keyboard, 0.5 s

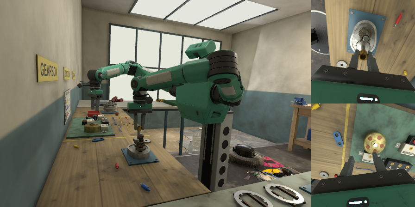R -375 189 1101, 0 100 0, -70 0 72, 50. L -69 224 828, 0 100 0, -94 0 -35, 22. Base. Camera 360, 1 12 99, 100 -5 0

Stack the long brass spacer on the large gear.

L> f37 x22
